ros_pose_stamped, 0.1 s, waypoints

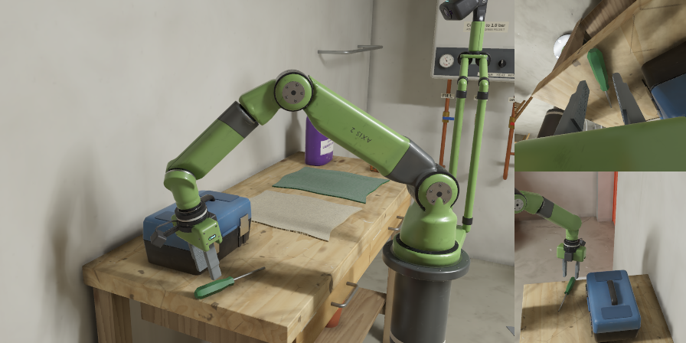R 412 166 872, -9 -24 -97, 93 -37 0, 41. Camera -151 999 1390, 45 -85 -28, -88 -47 0
pose: {position: {x: 0.4118, y: 0.1665, z: 0.8715}, orientation: {x: 0.819, y: 0.558, z: -0.107, w: 0.074}}
gripper: {position: 0.0407}

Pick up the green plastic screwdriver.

pose: {position: {x: 0.4085, y: 0.1562, z: 0.8378}, orientation: {x: 0.813, y: 0.567, z: -0.108, w: 0.076}}
